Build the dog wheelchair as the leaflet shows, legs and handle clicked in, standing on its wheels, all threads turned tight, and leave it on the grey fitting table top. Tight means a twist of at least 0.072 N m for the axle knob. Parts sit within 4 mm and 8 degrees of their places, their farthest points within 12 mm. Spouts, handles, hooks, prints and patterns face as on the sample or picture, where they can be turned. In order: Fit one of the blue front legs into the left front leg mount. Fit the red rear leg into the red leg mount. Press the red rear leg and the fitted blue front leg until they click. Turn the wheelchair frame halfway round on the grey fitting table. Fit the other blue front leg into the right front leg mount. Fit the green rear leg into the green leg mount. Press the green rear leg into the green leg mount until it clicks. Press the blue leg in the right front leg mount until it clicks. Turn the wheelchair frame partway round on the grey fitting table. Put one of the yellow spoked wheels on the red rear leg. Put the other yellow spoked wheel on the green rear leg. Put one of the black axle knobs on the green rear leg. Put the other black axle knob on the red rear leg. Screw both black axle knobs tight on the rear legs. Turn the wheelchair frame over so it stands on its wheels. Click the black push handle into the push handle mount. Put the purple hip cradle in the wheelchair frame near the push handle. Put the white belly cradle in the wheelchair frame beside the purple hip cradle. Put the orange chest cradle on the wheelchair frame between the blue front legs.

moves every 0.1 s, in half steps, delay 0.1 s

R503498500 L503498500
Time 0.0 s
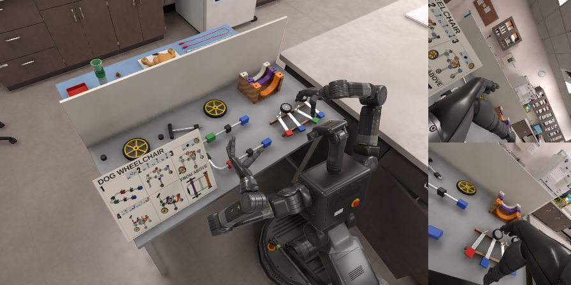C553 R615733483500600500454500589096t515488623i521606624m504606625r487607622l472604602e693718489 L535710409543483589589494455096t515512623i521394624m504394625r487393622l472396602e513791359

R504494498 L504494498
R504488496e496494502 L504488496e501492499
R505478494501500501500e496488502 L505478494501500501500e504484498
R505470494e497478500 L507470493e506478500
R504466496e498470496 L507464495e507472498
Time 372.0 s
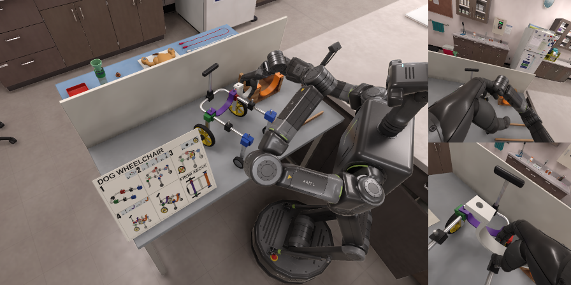C553 R542725492495598478423510563022t515528624i523565625m506565625r490542556l478542551e628719512 L584655456551561560577500436048t515485624i524421625m506421626r490460566l478461560e537667357

R474562422528502493500 L501490496
R486576444525502493500 L503490497
R496572469518500495500e492522482 L504492498
R501562484511500497500e504518493 L503494500
R503548497 L503494500
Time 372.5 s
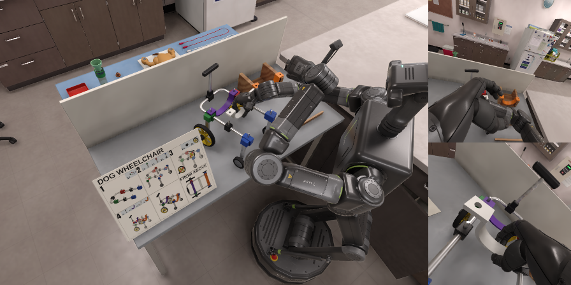C553 R537742478500600499424501565022t515528624i523565625m506565625r490542556l478542551e617723503 L584654455551561560577500436048t515485624i524421625m506421626r490460566l478461560e538666357

R503528500
R503512500
hold
hold
hold
R501498499
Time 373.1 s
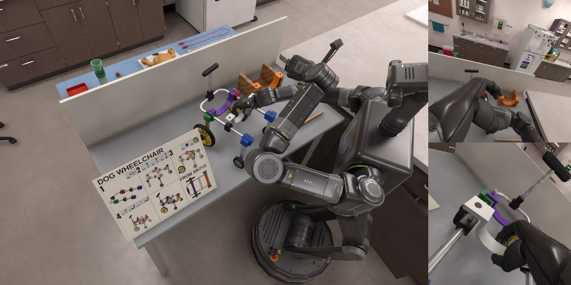C553 R537748478501600500424501565022t515528624i523565625m506565625r490542556l478542551e619726502 L585653455551561560577500436048t515485624i524421625m506421626r490460566l478461560e538665358

hold
R501500501
hold
R501498499
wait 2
R501498499
R503504497
R503508497
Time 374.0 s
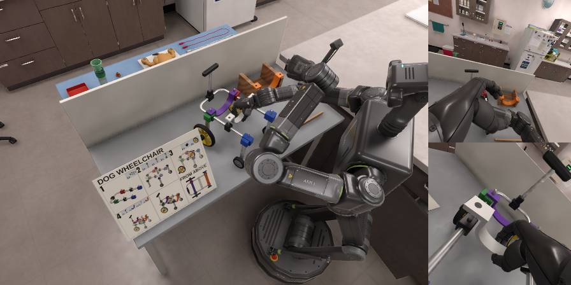C553 R537749478501600500424501565022t515528624i523565625m506565625r490542556l478542551e619726502 L585653455551561560577500436048t515485624i524421625m506421626r490460566l478461560e538666357

R503510497501502501500
R501510499
R503510497
R501508499
R501508499
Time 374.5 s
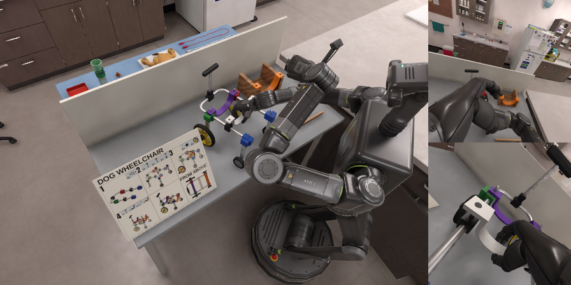C553 R537752478500600500424500565022t515528624i523565625m506565625r490542556l478542551e620728502 L585653455551561560577500436048t515485624i524421625m506421626r490460566l478461560e538666357

R501510499
R501510499
R501508499
R501508499
R501508499
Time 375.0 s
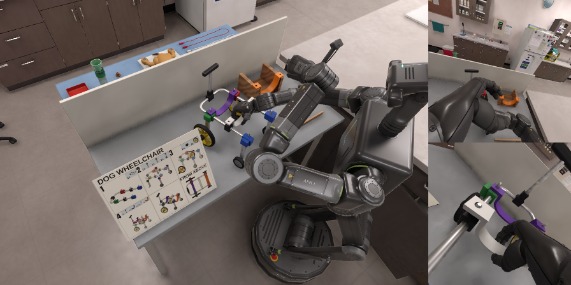C553 R537755478500600500424500565022t515528624i523565625m506565625r490542556l478542551e621729501 L585653456551561560577500436048t515485624i524421625m506421626r490460566l478461560e538666357

R501510499
R501510499
R501508499i499487496r500501500
R501504499
hold
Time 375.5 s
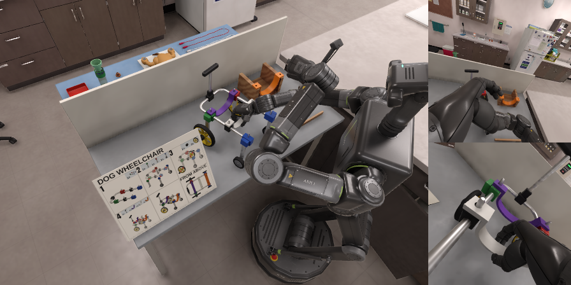C553 R537758478500600500424500565022t515528624i524565625m506565625r490543556l478542551e622730501 L585653456551561560577500436048t515485624i524421625m506421626r490460566l478461560e538666357

hold
Rt503524492i498489497m500489496
Rt501510498i499495499m500495499
Rt500499500i500501500m499500500
Rt500499500m500501500
Rt500499500i500502500m500502500
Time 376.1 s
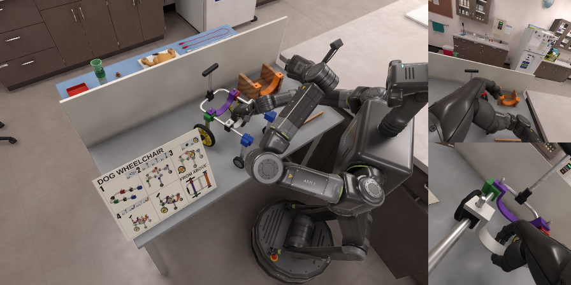C553 R537758478500600500424500565024t515526625i524565626m506565626r490543556l478542551e622731501 L585653456551561560577500436048t515485624i524421625m506421626r490460566l478461560e538666357

Rt500499500i500502500m500502500
Rt500496500i500504500m500504500
Rt500491500i500509500m500509500r500500503l500500503
Rt500490500i500510500m500510500r500498506l500499504
Rt500493500r500496505l501497506
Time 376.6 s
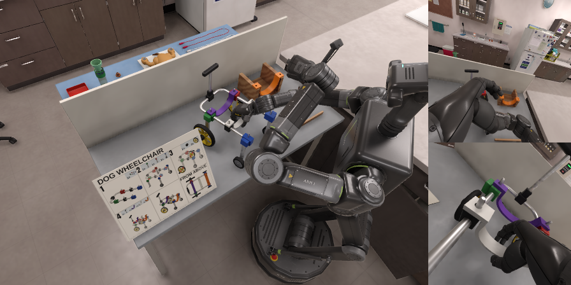C553 R537758478500600500424500565034t515522625i524571626m506571626r490543557l478542551e622730501 L585653455551561560577500436048t515485624i524421625m506421626r490460566l478461560e538666357

Rr500498505l500498503
Rr500501503l500500502
Rr500501503l500500502
Rr500500502
hold
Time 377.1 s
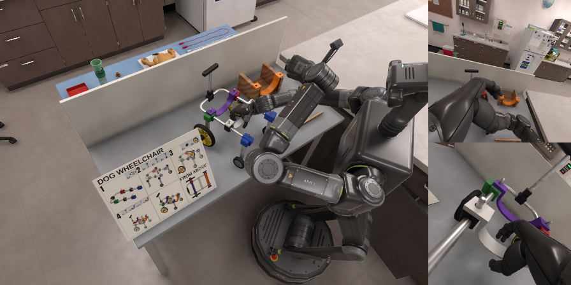C553 R537758478500600500424500565049t514515625i524578626m506578626r490541564l478540557e622730501 L585653455551561560577500436048t515485624i524421625m506421626r490460566l478461560e538666357

R501484499r500499501l501500501
R501466499
R504448498
R504436498499500501500l500499501
R510422507496498504500e495468517
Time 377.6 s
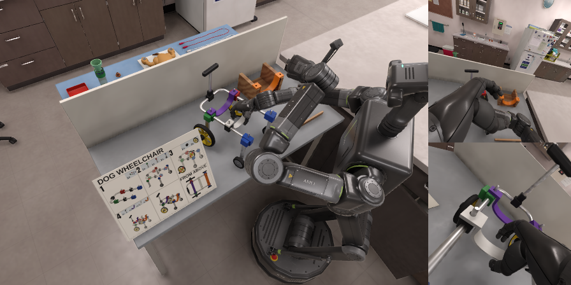C553 R537749478499600500424500565049t514515625i524578626m506578626r490540566l479540559e619727502 L585653456551561560577500436048t515485624i524421625m506421626r490460566l478461560e538666357

R521412519493498507500e508466529
R531412537491498510500
R541422550491496510500
R547436567492496509500
R550456578495496506500
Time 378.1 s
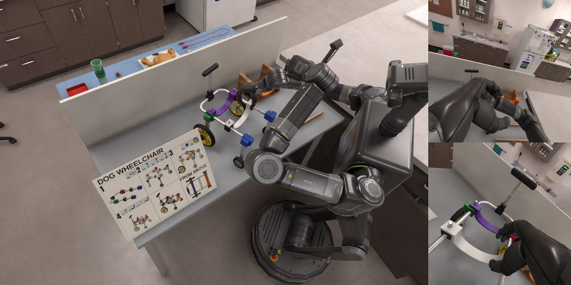C553 R544729486492599493423498564049t515515625i524578626m506578626r490540566l478539560e624721509 L585653455551561560577500436048t515485624i524421625m506421626r490460566l478461560e538666357

R554478584497496500500
R552494585500498497500
R554506587505500494500
R552514582508502491500e571480526
R552522580511502488500e565482521
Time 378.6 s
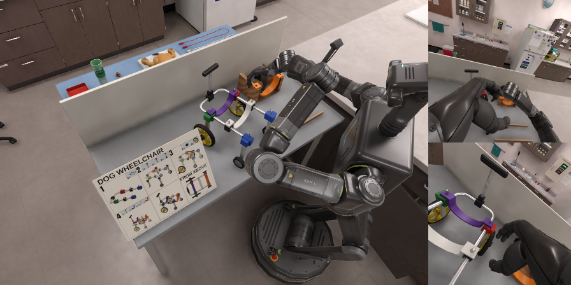C553 R558727510493600493422499562049t514515625i524578626m506578626r490540566l478539560e644718519 L585653456551561560577500436048t515485624i524421625m506421626r490460566l478461560e538666357

R555528580512504487500e562486515 Le501494496
R553532575515508487500e556490510
R552534574516510485500e550488508
R552542574518510484500
R550546573518512484500
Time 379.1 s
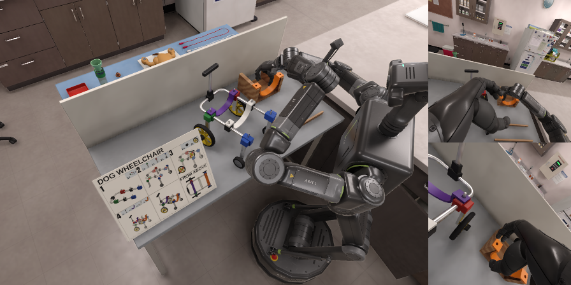C553 R572735532506600505426501567049t514515625i524578626m506578626r490540566l478539560e660714524 L585653456551561560577500436048t515485624i524421625m506421626r490460566l478461560e538665357

R547552570516514485500
R541556567515516487500
R536562565514516488500
R531566564511516488500
R524570560509516490500
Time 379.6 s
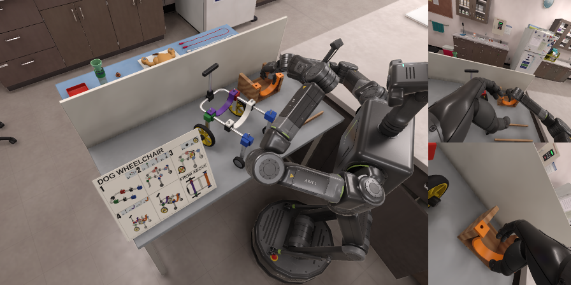C553 R583751552520597516435501576049t514515625i524578626m506578626r490540566l478539560e668714524 L585653456551561560577500436048t515485624i524421625m506421626r490460566l478461560e538665357

R518568554510514492500
R512554540507510495500
R508534527506508497500
R505518513
hold
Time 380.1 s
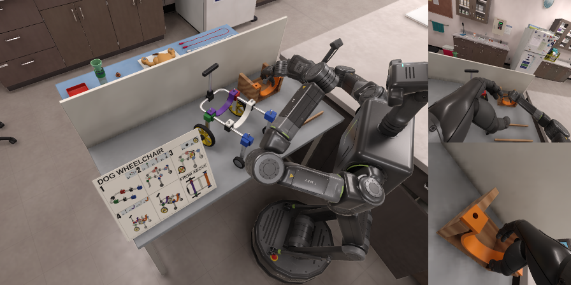C553 R587766564528594519444500583049t514515625i524578626m506578626r490540566l478539560e666718522 L585653456551561560577500436048t515485624i524421625m506421626r490460566l478461560e538665357

hold
hold
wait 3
R501494496
hold
hold
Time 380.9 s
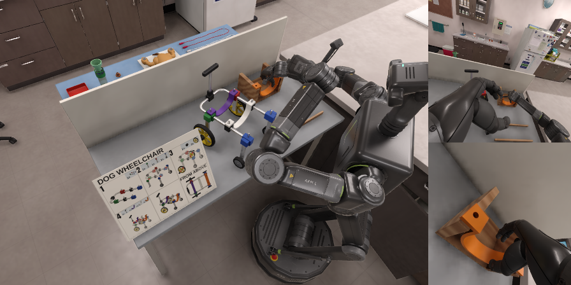C553 R587766564528594520444499583049t514515625i524578626m506578626r490540566l478539560e666719522 L585653456551561560577500436048t515485624i524421625m506421626r490460566l478461560e538665357

hold
R500514497
R499534499
R500552497
R501560499500500500500e495516493
R501554499
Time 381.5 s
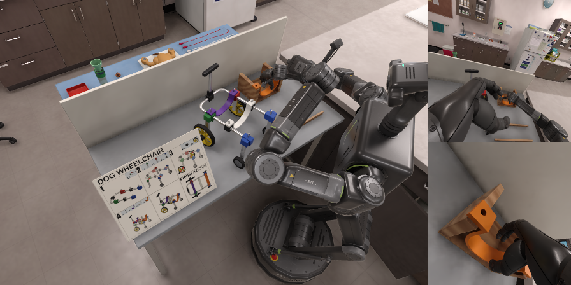C553 R587773564528594519444500583049t515515625i524578626m506578626r490540566l478539560e665721521 L585653456551561560577500436048t515485624i524421625m506421626r490460566l478461560e538665357

R500542497
R500532497
R501524499
R501514496
hold
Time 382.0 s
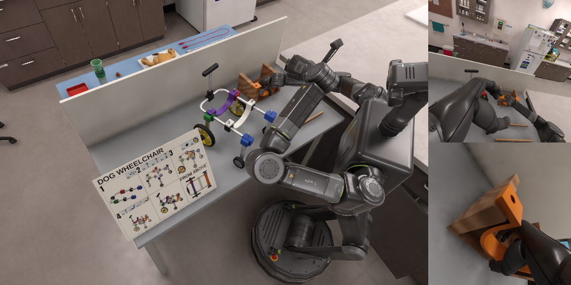C553 R587785564528594519444500583049t514515625i524578626m506578626r490540566l478539560e664725519 L585653456551561560577500436048t515485624i524421625m506421626r490460566l478461560e538665357

R501496499
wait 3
Rt500505500i500494500m501494500
hold
Rt500506500i500494500m500494500
Rt500505500i500494500m500494500
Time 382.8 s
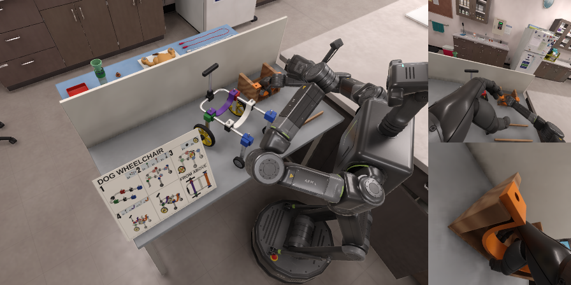C553 R587785564528594519444500583041t515518625i524574626m507574626r490540566l478539560e664725519 L585653456551561560577500436048t515485624i524421625m506421626r490460566l478461560e538665357

Rt500505500i500494500m500494500
Rt500501499i500499499m500499499
Rt501513497i499495498m500495497r500500499l501500499
Rt502524494i499491497m499491496r500500497l501500497
Rt503530491i498486496m499486495
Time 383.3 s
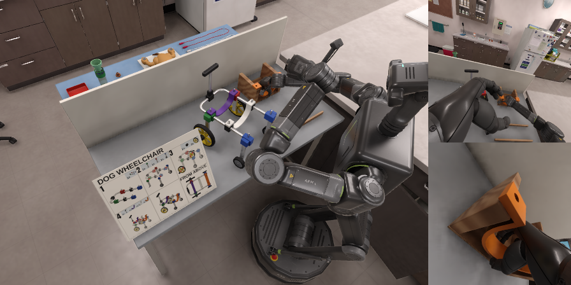C553 R587785564528594519444500583036t515519624i524570625m507571625r490540566l479539559e664725519 L585653456551561560577500436048t515485624i524421625m506421626r490460566l478461560e538665357

Rr500500497
Ri498485496r500500497l501500497
hold
Rr500500497
Rt502528492r500500497l500500498
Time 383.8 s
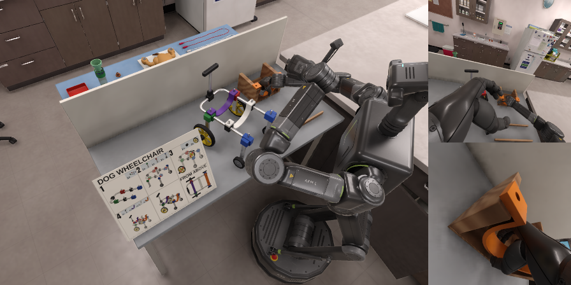C553 R587785564528594519444500583033t515522624i524570625m506570625r490540561l480539555e664725519 L585653456551561560577500436048t515485624i524421625m506421626r490460566l478461560e538665357

hold
R500486497
R500468497r500501498l500501499
R501448499 L501496496
R500434497
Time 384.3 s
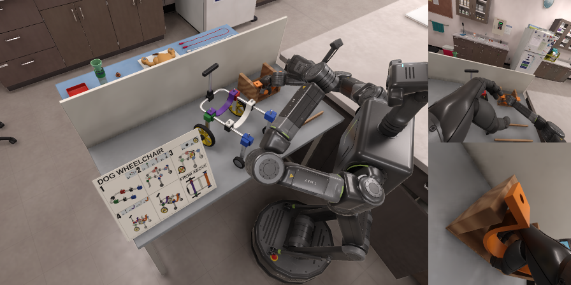C553 R587781564528594519444500583033t515522624i524570625m506570625r491540558l479540553e664724519 L585653456551561560577500436048t515485624i524421625m506421626r490460566l478461560e538665357

R500428497r499501499l500501499 L501496496
R501426496
R508424488496500502500 L501496496
R516418477492498503500r500502499l500501499
R528416460486496506500
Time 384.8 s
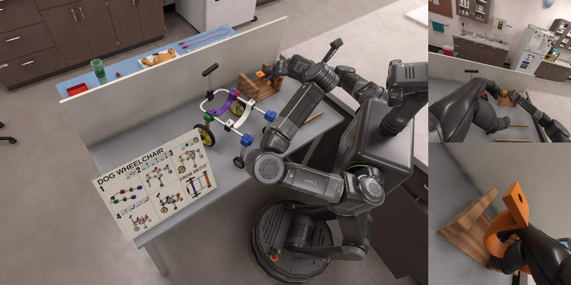C553 R588762563527595518444500583033t515522624i524570625m506570625r490541556l478541551e667718522 L584653456551561560577500436048t515485624i524421625m506421626r490460566l478461560e538665357

R538416446479496511500e559444513 L503496497
R545418436475496513500
R546418434474496514500 L501494496
R546422431472496513500
R545422430471496514500
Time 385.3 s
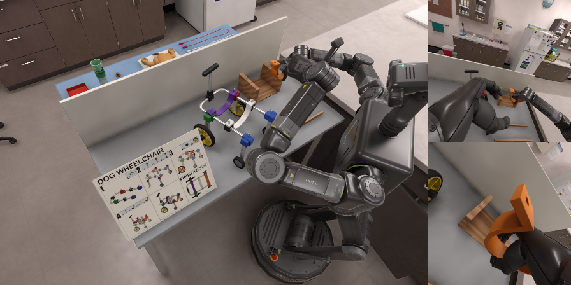C553 R598741548516599500440510579033t515522624i524569625m506570625r490543556l478542551e682704525 L585652456551562560577500436048t515485624i524421625m506421626r490460566l478461560e538664357

R545424427468496514500 L500496497
R545428424467496516500t500528491i499489497 L501494496
R543436423464496516500 L501494496
R540442423464496516500 L501494496
R535450426462496515500
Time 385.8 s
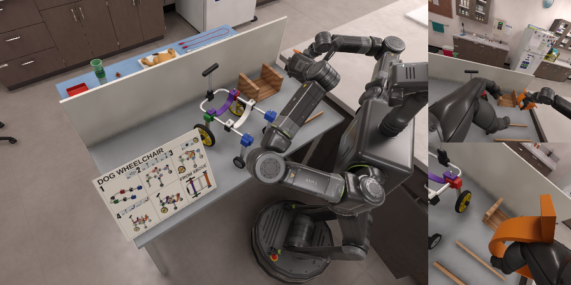C553 R610724527504596472434524572032t515522624i524567625m506570625r490543556l478542551e701677519 L585651456551561560577500436048t515485624i524421625m506421626r490460566l478461560e538664357

R529458429462498515500 L500494497
R525468431461498516500
R521476432461498516500 L499494499
R515482433462498515500
R510488433462498512500 L498494496
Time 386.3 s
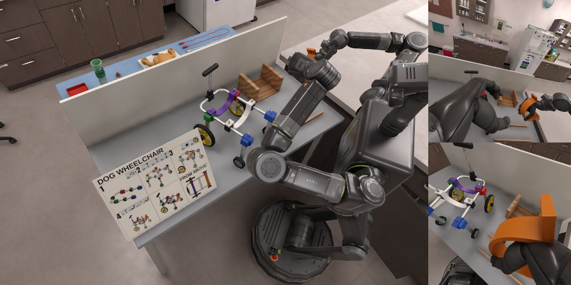C553 R617715508494581442428537559031t515523624i524567625m506571625r490543556l478542551e714664507 L585650456551561560577500436048t515485624i524421625m506421626r490460566l478461560e538663357

R504496436462498512500 L498494496
R498502434462500512500 L497494497
R493508434464500510500 L499494499
R485512433464500510500
R477516433464500510500 L499494499
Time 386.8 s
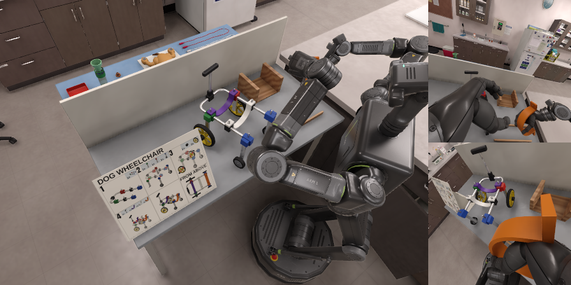C553 R617714489487556418423547544031t514523624i524567625m506571625r490543556l478542551e719666504 L585649456551561560577500436048t515485624i524421625m506421626r490460566l478461560e539663357

R470520432464500510500 L497494497
R460526425464500507500 L497494497
R448530423464500507500 L497494497
R435530422468500506500 L497494497
R427528423472502504500 L497494497
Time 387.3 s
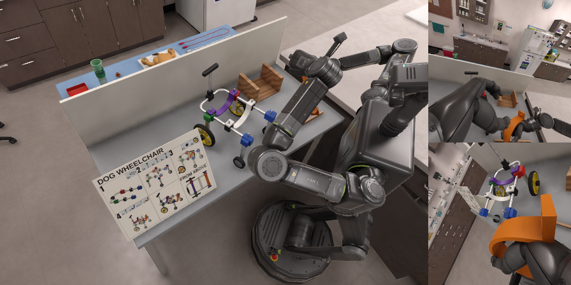C553 R606720469484523404419553526031t514523624i524567625m506571625r490543556l478542551e712675512 L585648455551561560577500436048t515485624i524421625m506421626r490460566l478461560e539662357

R420524427480502501500 L499494499
R413518432491502498500 L500494497
R412508439503500494500e393574535
R413498448515500492500e384552527 L500494497
R420492460526500489500e385524520
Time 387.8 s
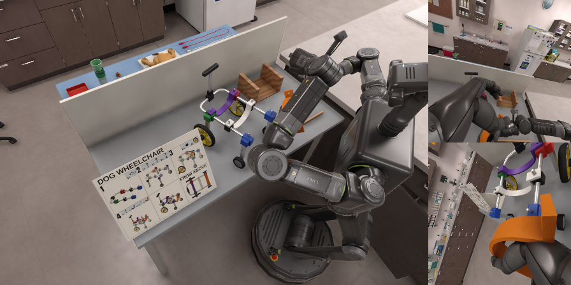C553 R585725451485513402420557520031t514523624i524567625m506571625r490543556l478542551e686696525 L585647456551562560577500436048t515485624i524421625m506421626r490460566l478461560e539661358

R437490475532500489500 L500494497
R451490485538498488500 L501494496
R461492492539498490500
R469494496539498490500 L503494497
R476496500536496490500 L501494496
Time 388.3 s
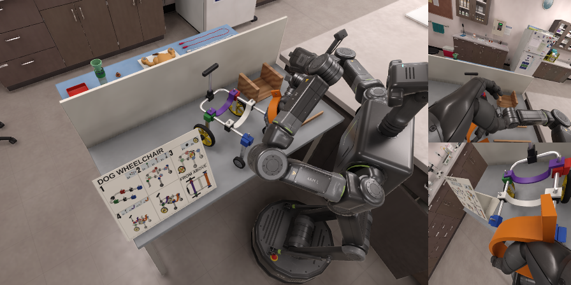C553 R570724446489544411425555536031t514523624i524567625m506571625r490543556l478542551e659698527 L585646456551561560577500436048t515485624i524421625m506421626r490460566l478461560e539661358

R480496498536496490500 L501494496
R483500501538496491500 L501494496
R486504501538496491500
R487506502538494491500e443466486 L501494496
R487506505538494491500 L503494497
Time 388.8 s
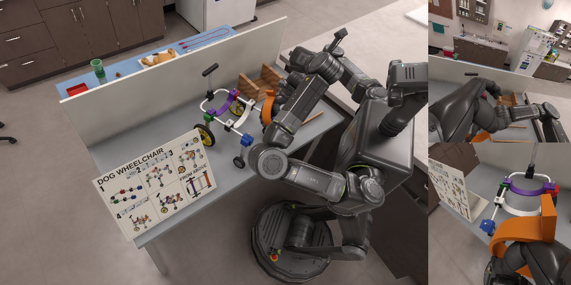C553 R565726448497572431428546551031t514523624i524567625m506571625r490543556l478542551e642692525 L584645456551562560577500436048t515485624i524421625m506421626r490460566l478461560e540660358

R489508506538496491500
R492514506538496488500 L501498496
R493512507538494491500
R492514509538494491500
R492518509538494491500e452474473 L503496497
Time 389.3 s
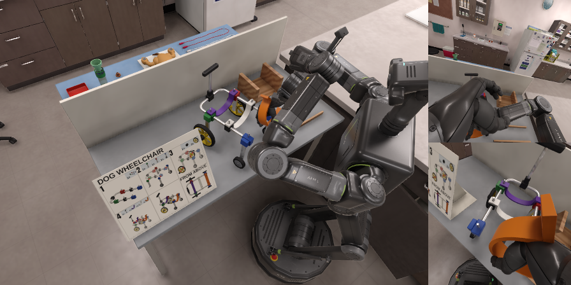C553 R563730452507591459428533561031t514523624i524567625m506571625r490543556l478542551e627685519 L584644456551561560577500436048t515485624i524421625m506421626r490460566l478461560e540659358

R492520509538494491500e452464467
R496520510538494491500 L503496497
R495520512536494493500 L503492497
R495526512538494491500
R495526512538494491500
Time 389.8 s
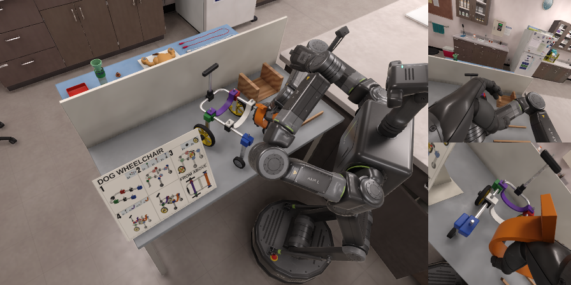C553 R561737456516598493427516566031t514523624i524567625m506571625r490543556l478542551e615678511 L585643455551561560577500436048t515485624i524421625m506421626r490460566l478461560e540659359

R495526512538494491500 L501498499
R496522510531496493500
R499510504517498496500
hold
R503498500
